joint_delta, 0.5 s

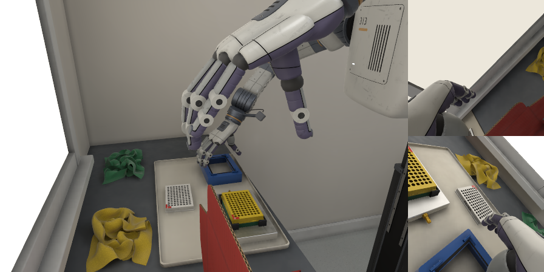R joints 42 63 -79 115 34 -38 37, 448 -214 72, 0 0 -100, 84 54 0, 96, tips 15 -29 113, 21 122 113, 4 123 114, -13 124 111, -29 119 90. L joints 36 70 -4 121 70 -96 31, 470 381 421, 0 0 -100, -100 0 0, 96, tips 15 12 123, 21 -106 124, 4 -106 125, -12 -107 122, -28 -104 102. Torso joints 807. Base. Camera 524 668 535, -2 -92 -39, -100 2 -1

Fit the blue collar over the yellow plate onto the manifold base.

R412492577515347384748500t500500500i500500500m500500500r500500500l500500500 B500500500
